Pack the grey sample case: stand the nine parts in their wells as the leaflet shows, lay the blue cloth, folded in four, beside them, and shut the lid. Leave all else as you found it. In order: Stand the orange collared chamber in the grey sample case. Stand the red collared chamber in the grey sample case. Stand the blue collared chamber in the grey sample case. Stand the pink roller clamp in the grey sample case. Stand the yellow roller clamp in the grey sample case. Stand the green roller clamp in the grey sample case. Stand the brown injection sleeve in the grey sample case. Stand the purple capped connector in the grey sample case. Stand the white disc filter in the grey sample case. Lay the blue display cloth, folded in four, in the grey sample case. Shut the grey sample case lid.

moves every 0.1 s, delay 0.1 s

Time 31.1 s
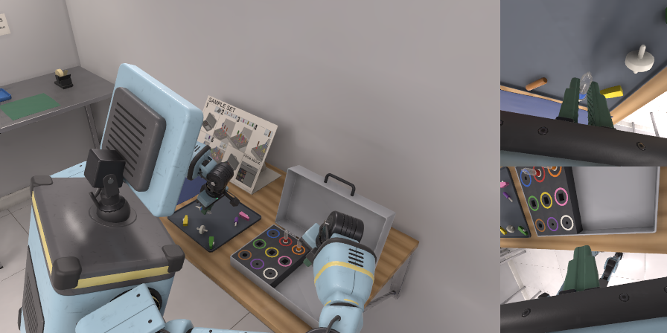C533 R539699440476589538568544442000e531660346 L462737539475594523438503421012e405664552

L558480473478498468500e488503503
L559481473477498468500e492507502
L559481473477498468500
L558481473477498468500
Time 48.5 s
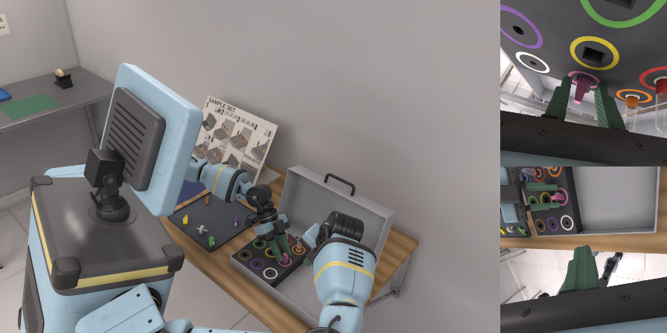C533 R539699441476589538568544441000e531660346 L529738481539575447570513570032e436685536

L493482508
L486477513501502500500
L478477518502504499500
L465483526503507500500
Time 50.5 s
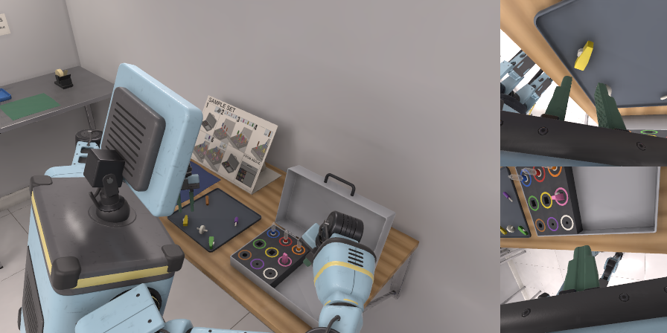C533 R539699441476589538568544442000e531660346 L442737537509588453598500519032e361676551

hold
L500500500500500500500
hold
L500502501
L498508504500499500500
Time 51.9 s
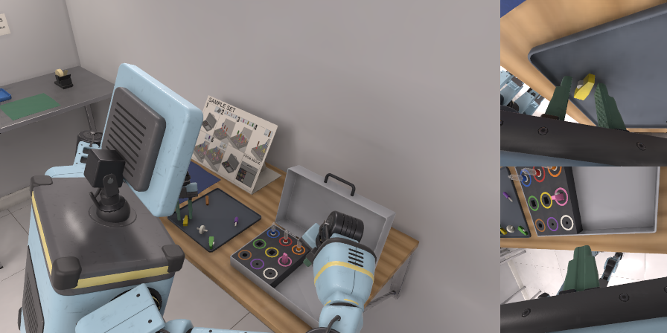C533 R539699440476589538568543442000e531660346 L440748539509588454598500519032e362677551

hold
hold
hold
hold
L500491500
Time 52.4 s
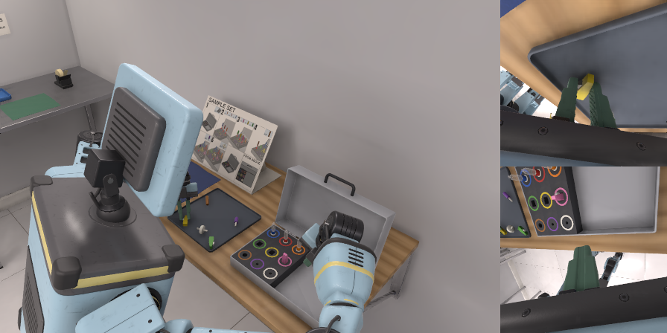C533 R539699440476589538568544441000e531660346 L440748539509588454598500519017e362677551

L503481498500502498500
L513476492500510491500
L524476485499519484500
L533480480499524479500
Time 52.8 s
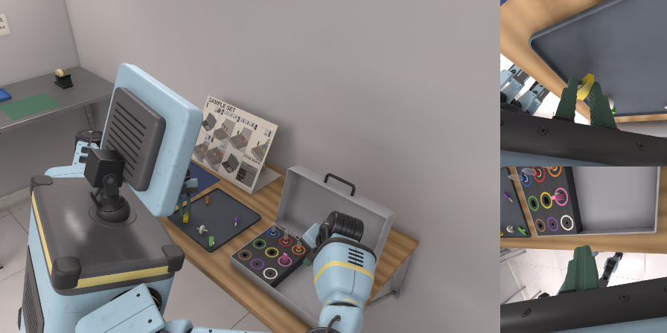C533 R539699441476589538568543442000e531660346 L441742538511588453599496516017e361676551

L537485478500526476500
L537488476501526475500
L538489476502525474500
L538490476503524473500
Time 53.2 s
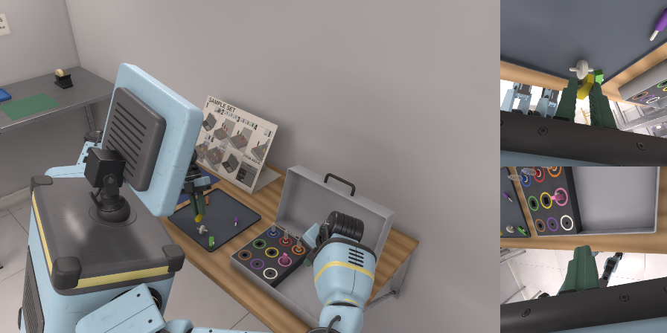C533 R539699441476589538568543441000e531660346 L458733528522582447588460475017e369677553

L538492476504524473500
L539492476505523473500e525505502
L539492476506522473500e525507501
L539493476507522472500e525511499
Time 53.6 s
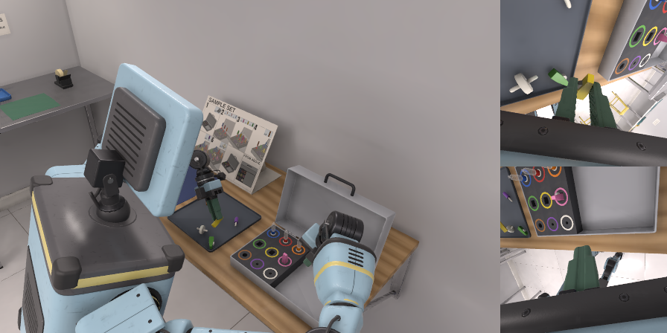C533 R539699441476589538568543441000e531660346 L475729517534574442551434445017e380680554

L539493476508521471500
L538494476509520471500
L538495476510519471500
L538495477511518471500
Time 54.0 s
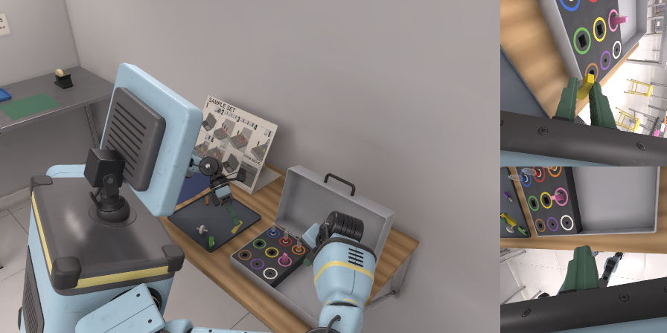C533 R539699440476589538568543441000e531660346 L490726508543566439506430429017e392686553

L537496477511517471500
L536498477512517470500
L535500478513515471500
L529505482511512475500
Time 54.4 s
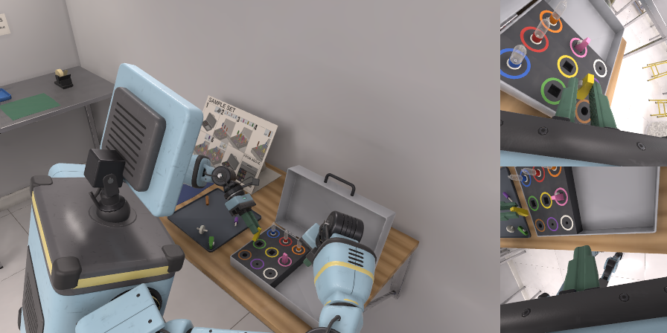C533 R539699440476589538568543441000e531660346 L507724497553556436458452423017e404694549

L522511486509509480500
L512515493506505488500
L504515498
L500509500
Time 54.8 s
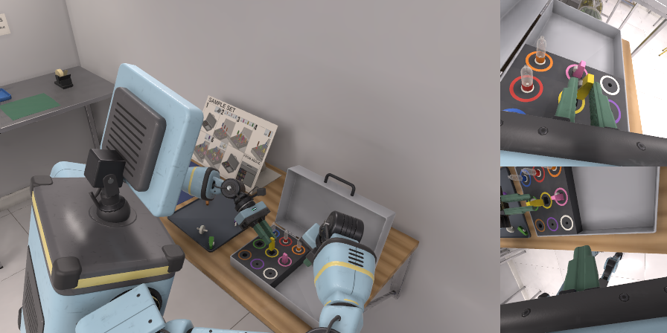C533 R539699440476589538568543441000e531660346 L519728490560547435433485427017e411702544

L499504500
hold
hold
hold
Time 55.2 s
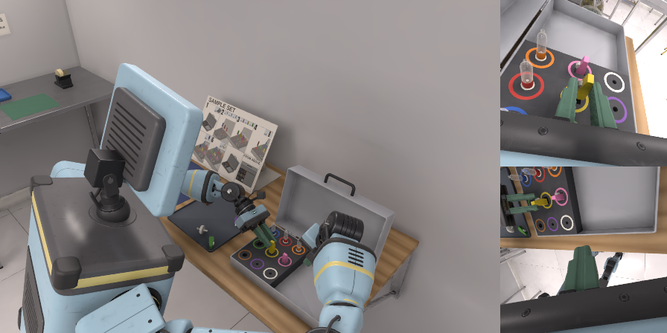C533 R539699440476589538568543442000e531660346 L519731490560547435433485427017e411703544

L500501502499501500500
L500502503499502500500
L500504502
L501505501500501500500
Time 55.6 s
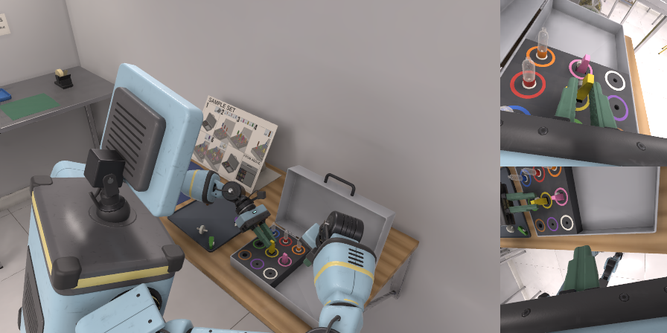C533 R539699441476589538568544441000e531660346 L519732491559546434432485428017e411704544

L500506500
L500506500
L500506500
L500505500
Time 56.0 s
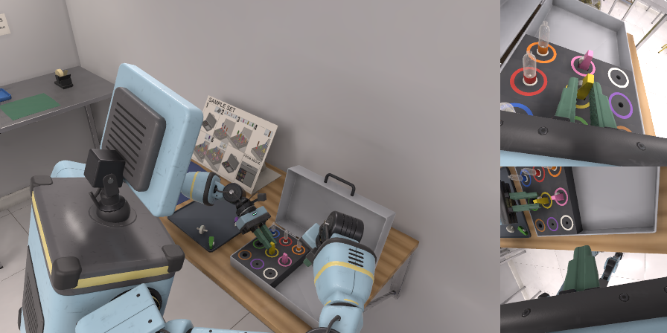C533 R539699440476589538568544441000e531660346 L519734491559546434432485429017e411705543

L500505500
L500505500
hold
hold
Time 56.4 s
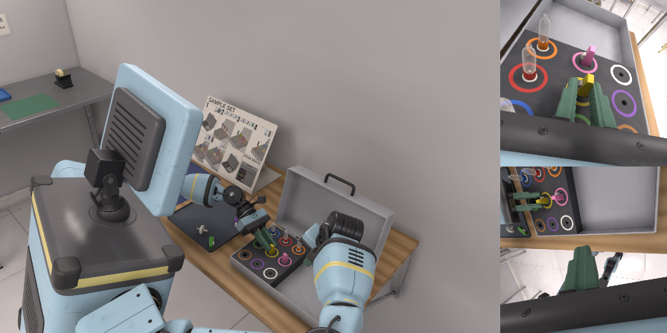C533 R539699440476589538568544441000e531660346 L519736491559546434432485429017e411706542

hold
L500500500500500500514
hold
hold
hold
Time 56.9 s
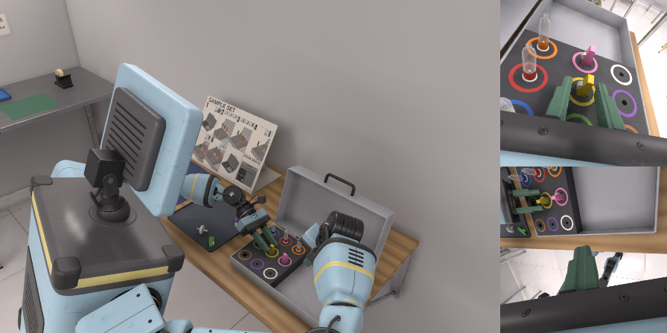C533 R539699440476589538568544441000e531660346 L519736491559546434432485429031e411706542

L498497502
L494490507e494491506
L489483512502500500500
L482479515509501501500
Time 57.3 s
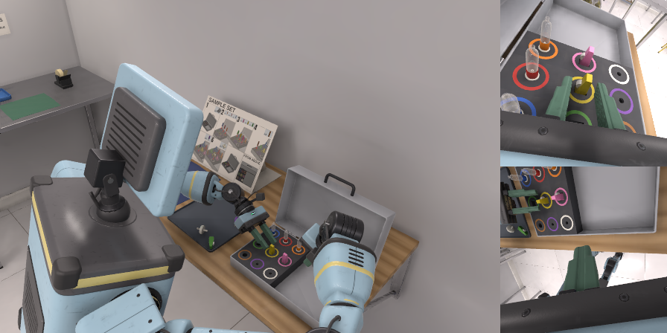C533 R539699440476589538568544442000e531660346 L518734492559546434432484429031e410705543

L474482516517504502500
L466488516527508503500
L460497516534510506500
L459501516536512508500
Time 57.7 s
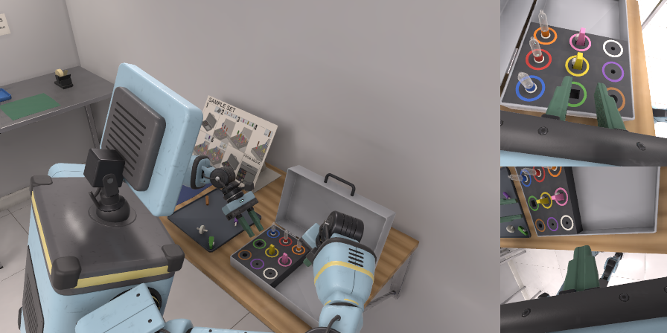C533 R539699441476589538568544442000e531660346 L507727499554563444427501431031e403692550

L459504516535515510500
L459506516534516512500
L458507515533517514500
L458507515531518516500e512481499
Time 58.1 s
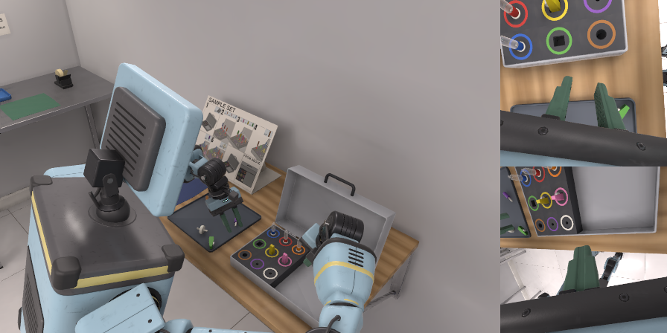C533 R539699440476589538568544442000e531660346 L488729505534591477414521454031e400680553

L460509514529519518500
L463512513527518520500
L470516511521515518500
L481520506513509511500
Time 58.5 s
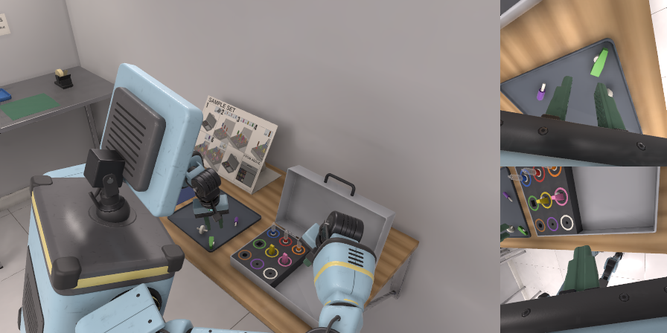C533 R539699440476589538568543441000e531660346 L469734512505598518401507490031e406675552

L491519502506504506500
L497511500
hold
hold
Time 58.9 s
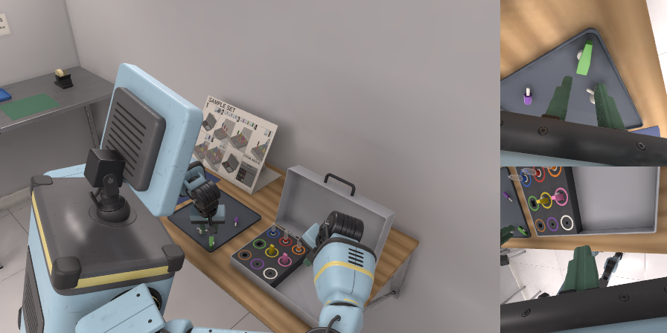C533 R539699441476589538568543441000e531660346 L465740513499597526400500496031e410677551

L502506498
L503512496
L503514496
L502513497
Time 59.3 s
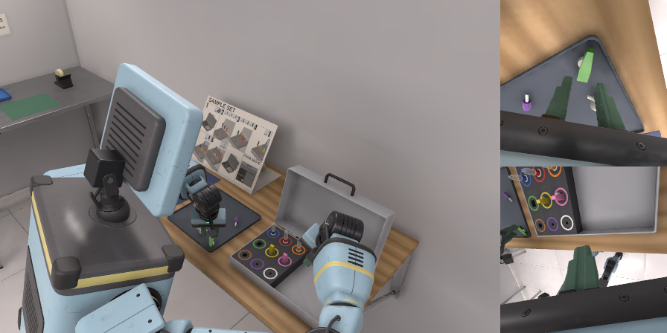C533 R539699441476589538568543441000e531660346 L466743512498597526400499496031e411678550

L501513498
L500511499500499499500
L500506500
L500502500500500500500
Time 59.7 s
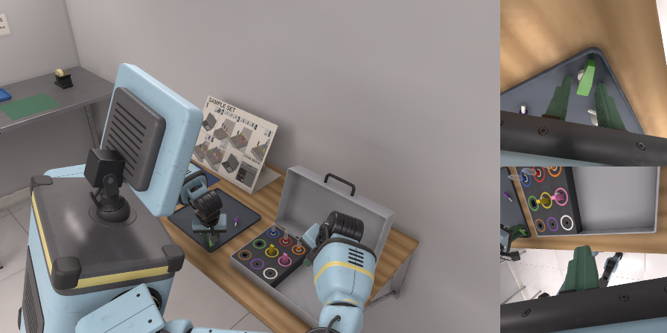C533 R539699441476589538568543441000e531660346 L467749511499597526400500496031e412681550

hold
hold
L500500500500500500469
hold
hold
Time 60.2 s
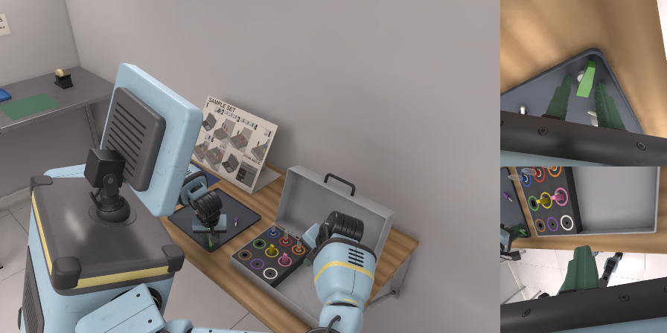C533 R539699440476589538568544441000e531660346 L467749511499597526400500496025e412682549

hold
hold
hold
L500491501
L502482503500502500500
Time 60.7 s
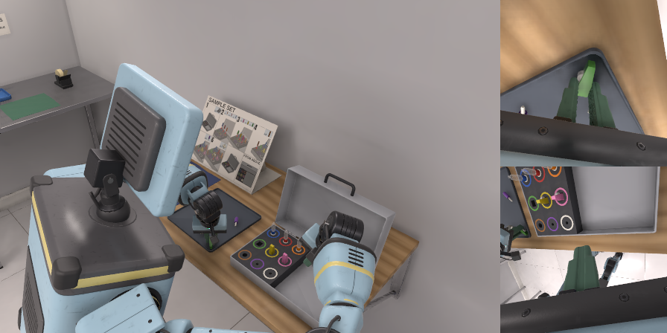C533 R539699440476589538568544441000e531660346 L467749511499597526400500496015e412682549

L511478513499507500500
L522478525499513501500e495482503
L531485535499517501500e497485502
L536492541499519500500e498492501
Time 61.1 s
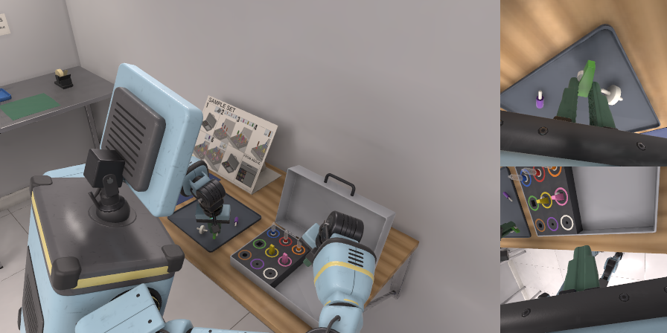C533 R539699440476589538568544442000e531659346 L472740517501597525400500507015e410676551

L537497543500519500500e501497500
L537498544500519500500e506497498
L537501544500517500500
L538502544501515499500
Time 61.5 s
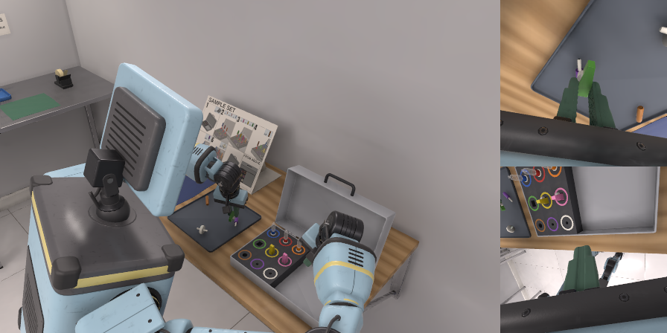C533 R539699441476589538568543441000e531659346 L486737533507597523405499531015e412673550

L538504543501513499500
L537505542501510499500
L534508540501506499500
L531510536501503500500
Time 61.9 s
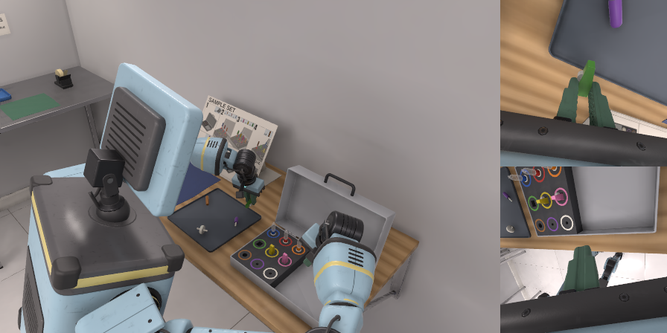C533 R539699441476589538568543441000e531659346 L504739555513597521415500552015e420675547

L525514529
L518519521
L510521512
L505518504
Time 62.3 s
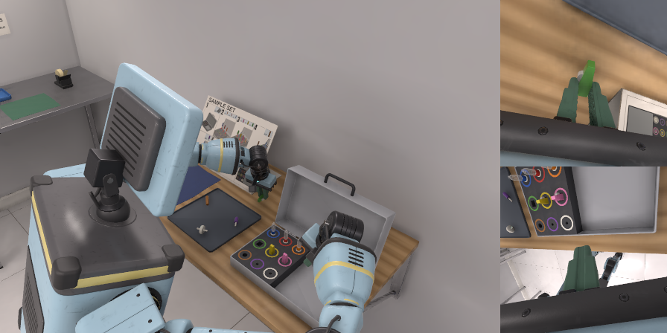C533 R539699441476589538568543441000e531659346 L514743568513597521416499555015e433680539

L501512500
L500505499
hold
hold
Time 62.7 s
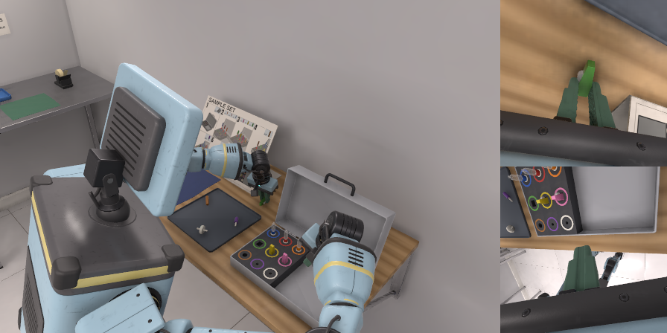C533 R539699441476589538568543441000e531659346 L516749570513597522416499554015e436682537

hold
L500501500499500500517
hold
hold
hold
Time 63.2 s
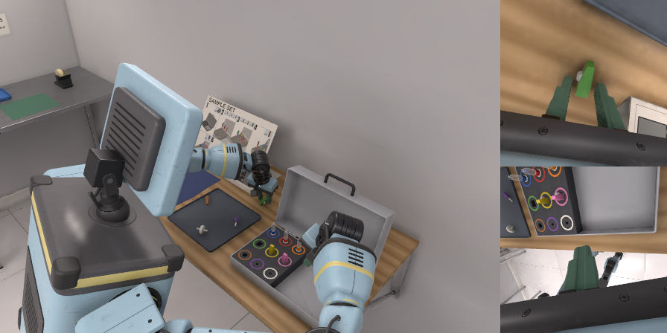C533 R539699441476589538568544441000e531660346 L516750570513597521416500554032e436683537

L500500500
L499498499503499499500
L498496497505497498500
L497496495508494496500
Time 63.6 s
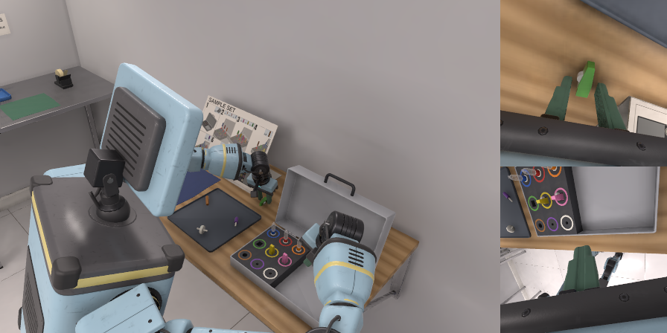C533 R539699440476589538568544441000e531659346 L516749569514596524415499553032e435682537

L496498493511493493500
L497501494511493493500
L497503495508494495500
L499504496504497497500
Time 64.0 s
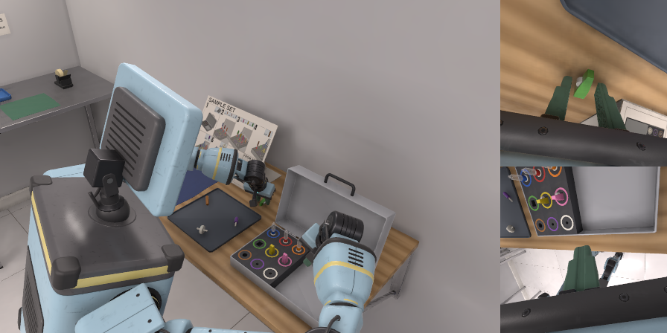C533 R539699440476589538568544442000e531659346 L514749567519590540410499544032e429681541

hold
L500501500
L500501500500500500500
hold
L500501500500500500468
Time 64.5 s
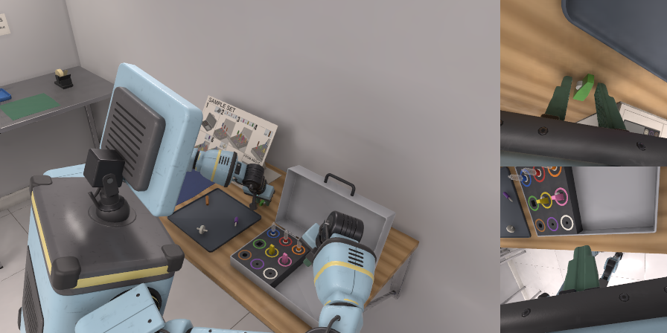C533 R539699440476589538568544441000e531659346 L514749566520588542410500543032e428681542

hold
hold
hold
hold
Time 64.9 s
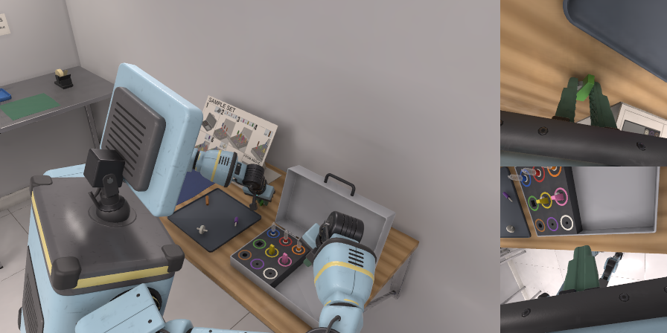C533 R539699440476589538568544441000e531659346 L514749566520588542410500543017e428681542

hold
hold
L500491500
L500481497498499499500
L500474486490494492500
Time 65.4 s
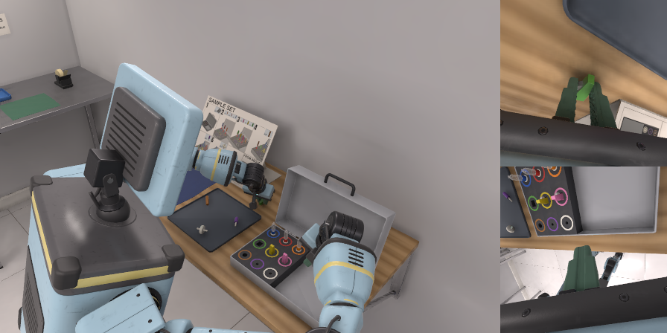C533 R539699441476589538568544441000e531660346 L514747566520588542409501542017e428680542

L499475474483488486500
L498478467477485484500e477494513
L498483462473484484500
L498486459471483486500
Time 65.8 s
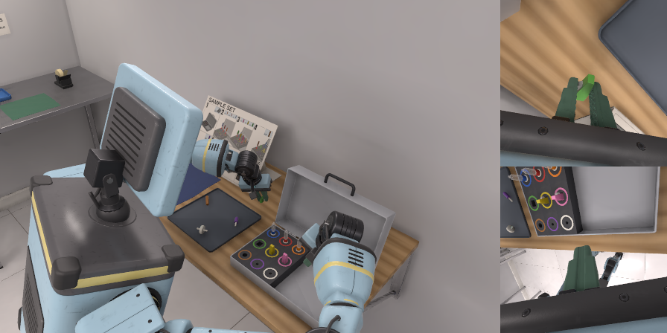C533 R539699440476589538568544442000e531660346 L513736554533592522407528521017e420677547

L498488458470483488500
L498489458469483490500
L498490457468483491500
L497490457467484494500
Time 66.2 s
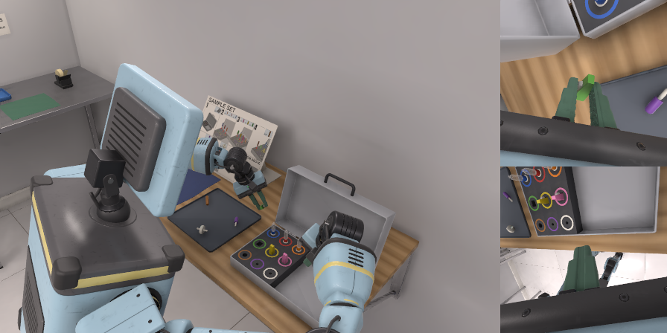C533 R539699440476589538568544442000e531660346 L513731536548587490413545479017e411680550

L496490458466486496500
L497490458465487498500
L497492459465488500500
L496494460466490503500e491515499
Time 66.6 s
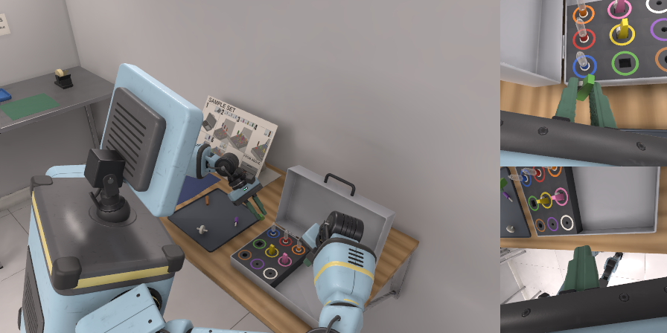C533 R539699440476589538568544442000e531660346 L511727519556574463423532445017e404686551

L496496462466491504500e493516497
L496502468471494505500
L497508476477496504500
L498514486487498502500
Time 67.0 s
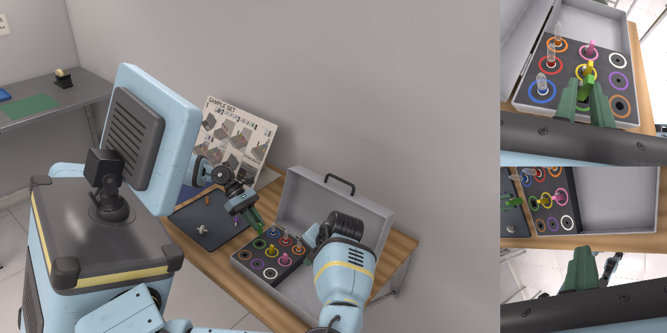C533 R539699440476589538568544442000e531659346 L510725503559553439431495428017e401693550

L499515496
L500510499499500500500
hold
L500501500
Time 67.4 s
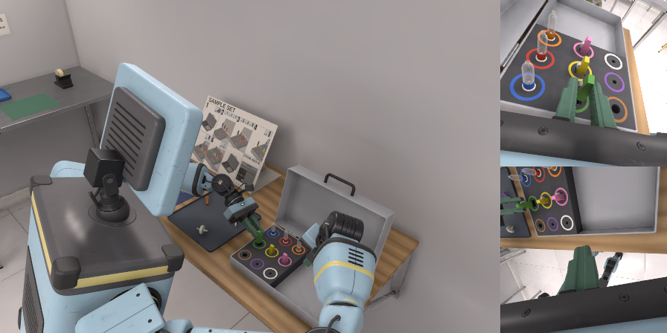C533 R539699441476589538568543441000e531659346 L509731500560546434432485428017e400699548

hold
hold
L500502500
L501504500
L501506500
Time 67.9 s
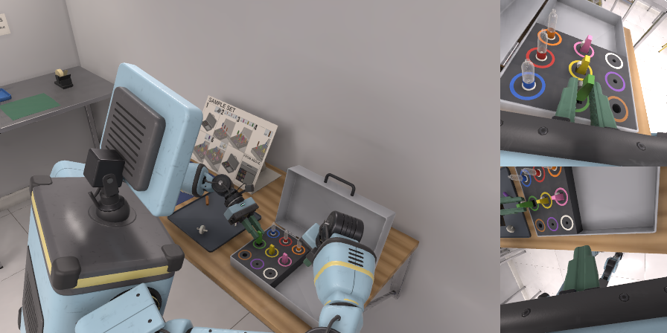C533 R539699441476589538568543442000e531659346 L509732500560546434432485428017e400699548

L500506500
L500506500
L500505500
L500505500
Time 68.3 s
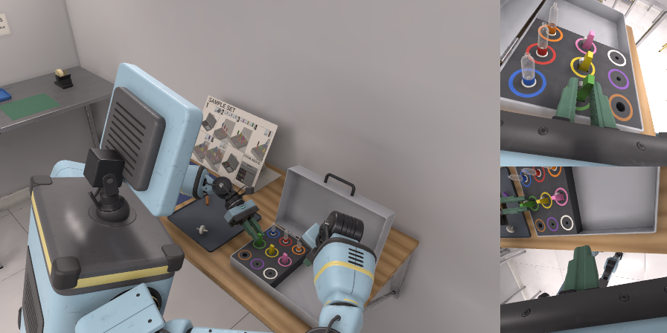C533 R539699441476589538568543441000e531659346 L509734500560546434432485428017e400701548

L500506500
L500506500
L500505500
hold
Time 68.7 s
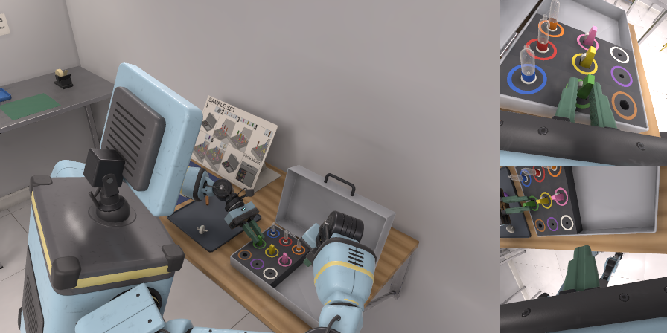C533 R539699441476589538568543441000e531659346 L509737500560546434432485428017e401702547

hold
L500500500500500500510
L500500500500500500508
hold
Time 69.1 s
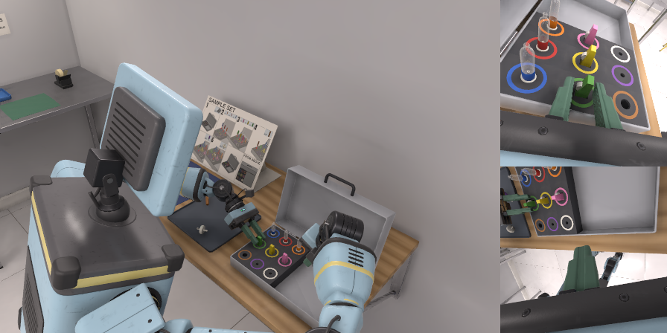C533 R539699440476589538568543441000e531659346 L509737500560546434432485428027e401702547

L497495504
L493488508
L488482515504500501500
L483479520509501501500
